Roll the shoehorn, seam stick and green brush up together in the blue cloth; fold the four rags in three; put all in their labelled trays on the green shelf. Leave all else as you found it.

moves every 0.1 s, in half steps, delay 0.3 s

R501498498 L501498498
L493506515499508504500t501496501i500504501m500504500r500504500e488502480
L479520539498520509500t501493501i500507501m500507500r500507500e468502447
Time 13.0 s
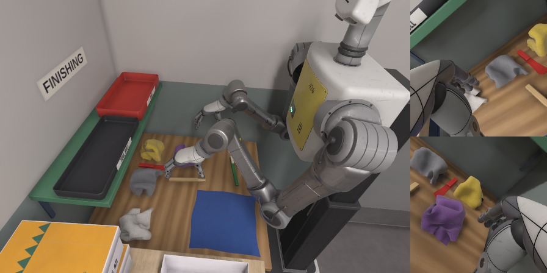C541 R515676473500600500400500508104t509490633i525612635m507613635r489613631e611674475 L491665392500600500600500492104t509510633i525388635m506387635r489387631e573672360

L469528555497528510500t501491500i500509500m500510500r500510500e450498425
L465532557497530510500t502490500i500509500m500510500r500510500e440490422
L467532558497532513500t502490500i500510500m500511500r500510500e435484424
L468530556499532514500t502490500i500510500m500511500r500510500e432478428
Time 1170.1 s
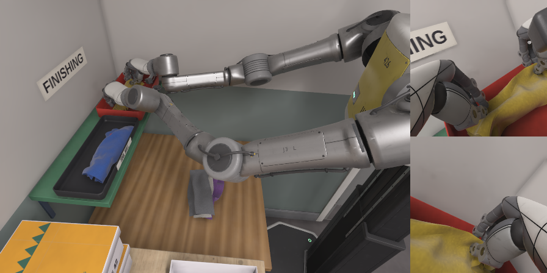C541 R426623482457586526425449542000t518547632i525560635m506560634r489556631e556592458 L423623442468583545577551461000t518452632i525443634m506441635r489446631e522600348

Rt501514494 Lt501486494
Rt501514494 Lt501486494
Rt501514494 Lt501486494
Rt501514494 Lt501486494
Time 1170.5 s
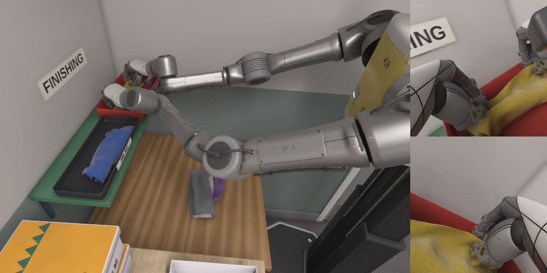C541 R425624482458587526424450542000t518547632i525560635m506560634r489556631e555590455 L422624442469583545577550461000t518452632i525443634m506441635r489446631e522599349

Rt501514494 Lt501486494
Rt501514494 Lt501486494
Rt501514494 Lt501486494
R508496499t501514494 Lt501486494
R510496497t501514494 Lt501486494
R510496497t501514494 Lt501486494
Rt501514494 Lt501486494
Rt501514494 Lt501486494
R507496498t501514494 Lt501486494
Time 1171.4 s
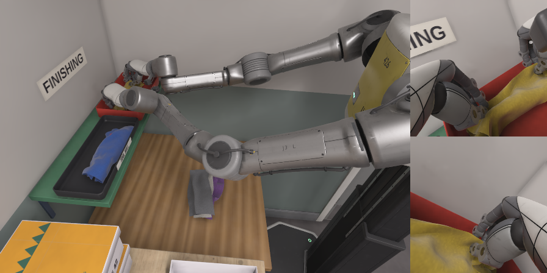C541 R426624482458587526424450543000t518547632i525560635m506560634r489556631e555591456 L422624442469584545577550461000t518452632i525443634m506441635r489446631e522599349

Rt501514494 Lt501486494
R508492499498498499500t501514494 L506494499500498500500t501486494
R510482500498494496500t501514494 L508484499498496496500t501486494
R512474501497492495500t501514494 L510474500498494493500t501486494
R512470501498490493500t501514494 L510468500498492493500t501486494e489480507
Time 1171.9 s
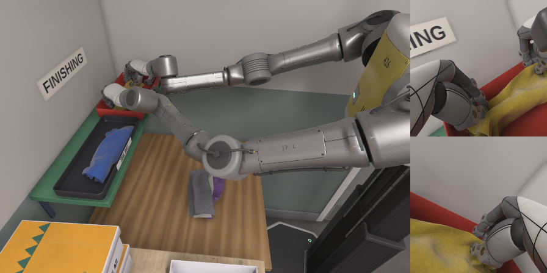C541 R426624482458587526424450542000t518547632i525560635m506560634r489556631e556591456 L422624442469584545577550461000t518452632i525443634m506441635r489446631e522599349

R513470503498490493500t501514494 L510470500498492493500t501486494
R513470500498490493500t501514494 L510472497496492492500t501486494
R513472500496492492500t501514494 L511472499496492492500t501486494
R510470500496492492500t501514494 L511472499496492492500t501486494
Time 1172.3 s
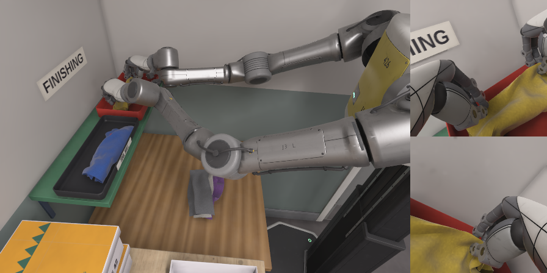C541 R427619482460589522420454538000t518547632i525560635m506560634r489556631e557591459 L423619442470585543581546464000t518452632i525443634m506441635r489446631e521598349

R511468499496492492500t501514494 L510470500496494492500t501486494
R511468499497494490500t501514494 L510468500497496490500t501486494
R511466499498498486500t501514494 L511466499498498486500t501486494
R512462497498500486500t501514494 L512464497498500486500t501486494
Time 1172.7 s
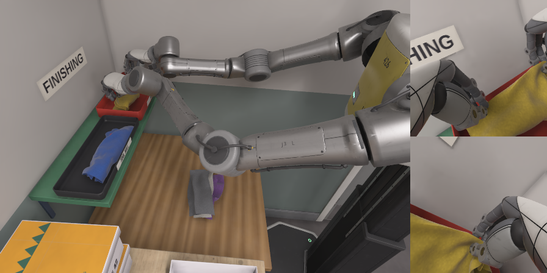C541 R429614482464591518415460534000t518547632i525560635m506560634r489556631e557590463 L425614442473588539586540468000t518452632i525443634m506441635r489446631e520596349

R512464497498500486500t501514494 L512464497498500486500t501486494
R512466497500500484500t501514494 L511466499498500486500t501486494
R510470497500500484500t501514494 L508470499500500484500t501486494
R507478498498500486500t501514494 L507478498500500484500t501486494
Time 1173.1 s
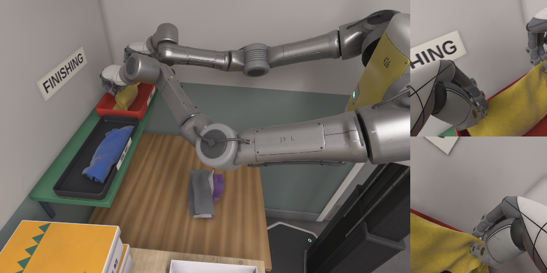C541 R431608482472595516411468534000t518547632i525560635m506560634r489556631e556586465 L427608442481591538589532469000t518452632i525443634m506441635r489446631e518591350

R507486498499500489500t501514494 L505484497497500488500t501486494
R507490498t501514494 Lt501486494
R507494498500500497500t501514494 Lt501486494
Rt501514494 Lt501486494
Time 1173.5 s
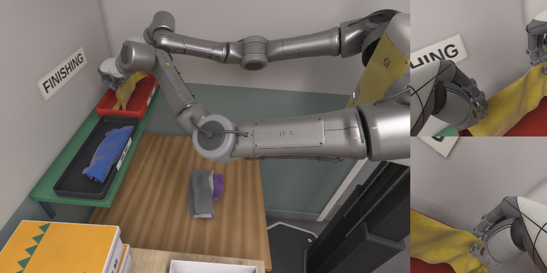C541 R432603482482597515409478534000t518547632i525560635m506560634r489556631e552579464 L428603442491592538592522469000t518452632i525443634m506441635r489446631e516586351

Rt501514494 Lt501486494
R504498498t501514494 Lt501486494
Rt501514494 Lt501486494
Rt501514494 Lt501486494
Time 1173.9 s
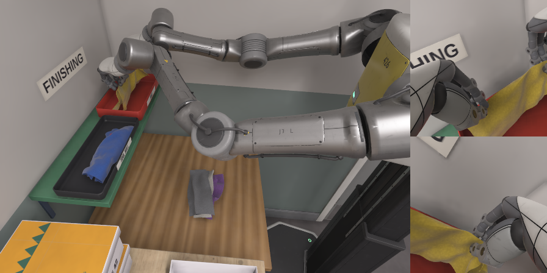C541 R433602482484598515408480534000t518547632i525560635m506560634r489556631e551577463 L428602442492593537593520469000t518452632i525443634m506441635r489446631e515584352

Rt501514494 Lt501486494
Rt501514494 Lt501486494
Rt501514494 Lt501486494
R506498499t501514494 Lt501486494
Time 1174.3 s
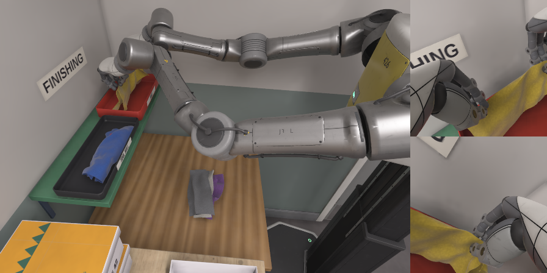C541 R432602482484598515408480534000t518547632i525560635m506560634r489556631e551576463 L428602442492593537593520469000t518452632i525443634m506441635r489446631e515584352

Rt501514494 Lt501486494
R504500498t501514494 Lt501486494
Rt501514494 Lt501486494
Rt501514494 Lt501486494
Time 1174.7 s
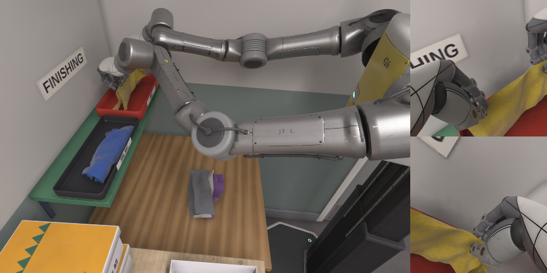C541 R433602482484598515408480534000t518547632i525560635m506560634r489556631e551576463 L428602442492593537593520469000t518452632i525443634m506441635r489446631e515584352

Rt501514494 Lt501486494
R506496499t501514494 Lt501486494
Rt501514494 Lt501486494
R511500499500500497500t501514494 L511500499501500498500t501486494
R518504496501500496500t501514494 L518504496501500496500t501486494
R521508496499500494500t501514494e502498504 L521508496501500493500t501486494
R519508495499500494500t501514494 L520508498499502492500t501486494
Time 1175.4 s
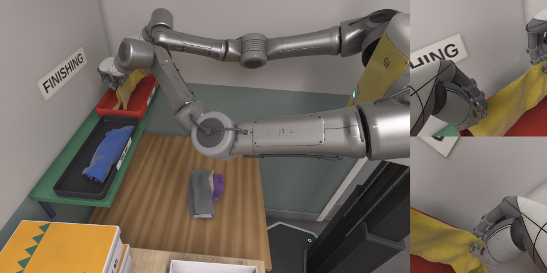C541 R432603482484598515408480534000t518547632i525560635m506560634r489556631e551576463 L428602442492593537593520469000t518452632i525443634m506441635r489446631e515584352

R518508496499500492500t501514494 L518508499498502493500t501486494
R515508497499500492500t501514494 L517508498498500493500t501486494
R512508497498500493500t501514494 L514508498501500493500t501486494
R511508496499500494500t501514494 L512508497501500493500t501486494
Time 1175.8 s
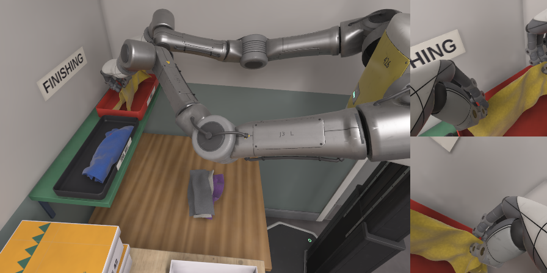C541 R435604482487598515407483534000t518547632i525560635m506560634r489556631e552578465 L432604442496593537593516468000t518452632i525443634m506441635r489446631e516586351

R510510497501500493500t501514494 L510510497499500494500t501486494
R508510496501500493500t501514494 L507510498499500494500t501486494
R504508498t501514494 L503510500499500494500t501486494
R501508498t501514494 L500508500t501486494
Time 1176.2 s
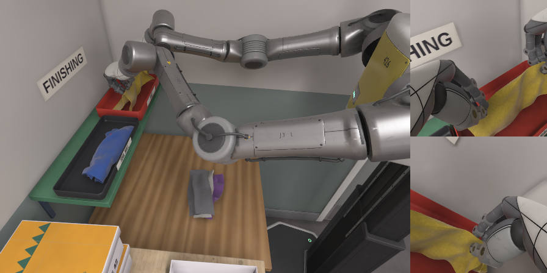C541 R437607481492599514407488534000t518547632i525560635m506560634r489556631e552578464 L434606441501593536594512468000t518452632i525443634m506441635r489446631e516587351

R500510500t501514494 L497508500t501486494
R498510499t501514494 L496510499t501486494
R496510499t501514494 L494512498t501486494
R496510499t501514494 L494512498t501486494
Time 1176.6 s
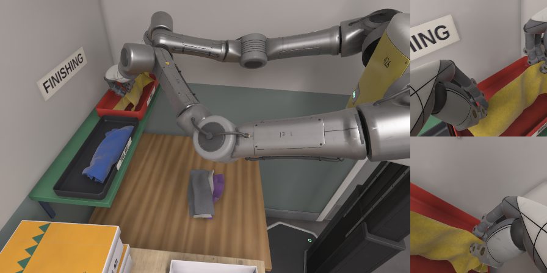C541 R438609481496599514406491534000t518547632i525560635m506560634r489556631e551577463 L434609441504593536594508468000t518452632i525443634m506441635r489446631e516587352

R498510499t501514494 L496512499t501486494
R500510497t501514494 L498510499t501486494
R504512498t501514494 L501510498t501486494
R507512498t501514494 L504512498500500503500t501486494
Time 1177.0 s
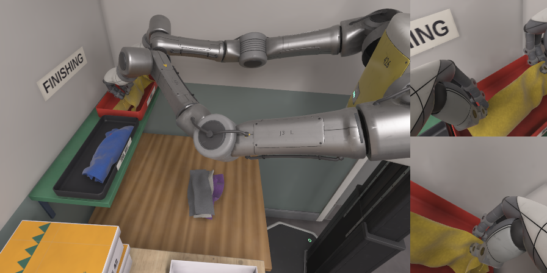C541 R436612482496599514406491534000t518547632i525560635m506560634r489556631e550575460 L433612442504593536594508468000t518452632i525443634m506441635r489446631e516586353

R510514497500500503500t501514494 L506514499t501486494
R510514497t501514494 L506514499t501486494
R508510499t501514494 L503510500500500503500t501486494
R507504498t501514494 L503506500t501486494
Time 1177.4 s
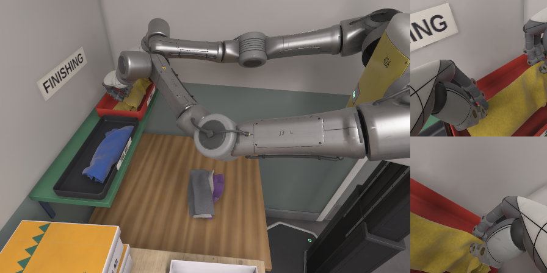C541 R434615482496599514406491534000t518547632i525560635m506560634r489556631e549574458 L432614442504593536594509468000t518452632i525443634m506441635r489446631e517587353

R507502498t501514494 Lt501486494
Rt501514494 Lt501486494
R508496496499500502500t501514494 Lt501486494
Rt501514494 Lt501486494
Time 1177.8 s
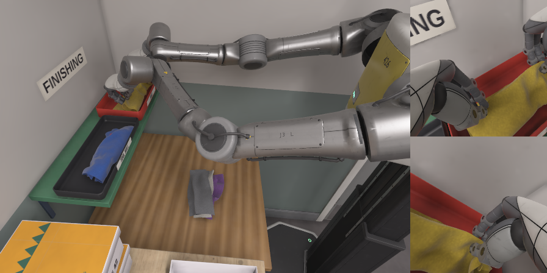C541 R435617482495599514407490534000t518547632i525560635m506560634r489556631e550576458 L432617442502593536594510468000t518452632i525443634m506441635r489446631e518589353

R508498499t501514494 Lt501486494
Rt501514494 Lt501486494
Rt501514494 Lt501486494
Rt501514494 Lt501486494
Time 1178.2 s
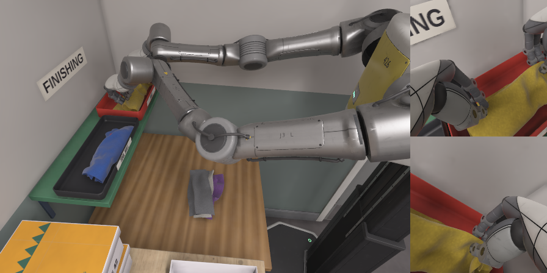C541 R435618481494599514407490534000t518547632i525560635m506560634r489556631e550577459 L432617442502593536594510468000t518452632i525443634m506441635r489446631e518589353

Rt501514494 Lt501486494
R510496497t501514494 Lt501486494
Rt501514494 Lt501486494
Rt501514494 Lt501486494
Rt501514494 L504498498t501486494
Rt501514494 Lt501486494
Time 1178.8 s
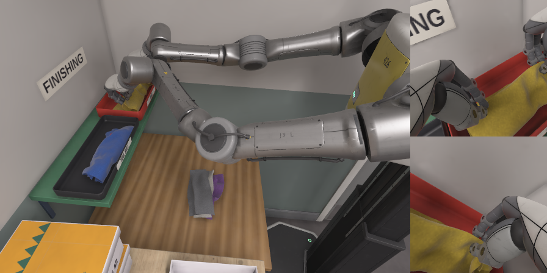C541 R435618482494599514407490534000t518547632i525560635m506560634r489556631e550577459 L432617442502593536594510468000t518452632i525443634m506441635r489446631e518589353

R505500497t501514494 L501500498t501486494
R500504497499498504500t501514494 L496504499499498502500t501486494
R495508496498496509500t501514494 L490508500497498500500t501486494
R494510498500496510500t501514494 L490510500497498500500t501486494
R496510499500496510500t501514494 L492508501496498502500t501486494
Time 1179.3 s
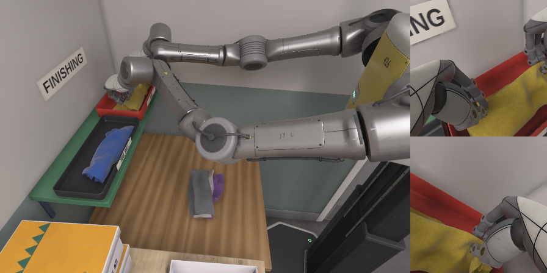C541 R435618482494599514407490534000t518547632i525560635m506560634r489556631e550577459 L432617442502593536594510468000t518452632i525443634m506441635r489446631e518589353

R498510499498496509500t501514494 L493510499t501486494
R498510499498496509500t501514494 L493508499499498502500t501486494
R498508499498496509500t501514494 L493508499499498502500t501486494
R500508497t501514494 L494508498t501486494
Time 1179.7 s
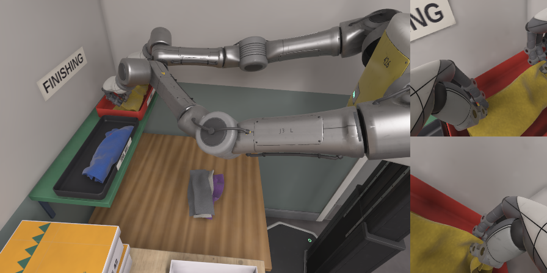C541 R432620481489599513406485532000t518547632i525560635m506560634r489556631e551578459 L429620442502594535595510469000t518452632i525443634m506441635r489446631e518587356

R501508498498498506500t501514494 L496508499499498502500t501486494
R500506497499498507500t501514494 L496508499t501486494
R501508498499496507500t501514494 L497506498499498504500t501486494
R504504498498496506500t501514494 L498504499t501486494
